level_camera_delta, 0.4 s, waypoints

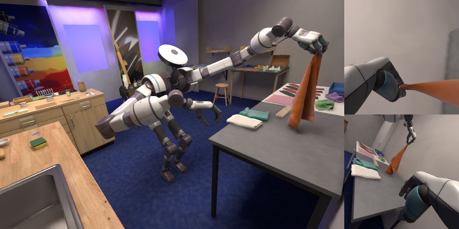R 190 421 805, 39 92 0, 92 -39 1, 40, tips 21 28 153, 30 88 154, 6 88 154. L 820 114 952, 69 72 -3, -15 19 97, 0, tips 19 -44 154, 25 -64 155, 5 -61 155. Base. Camera 1407, -3 41 91, 100 8 0

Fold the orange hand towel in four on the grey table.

R501500500500500500499t500500500i500500500m500500500 L430490470505517489500t506468487i504520491m502510495 B500499500
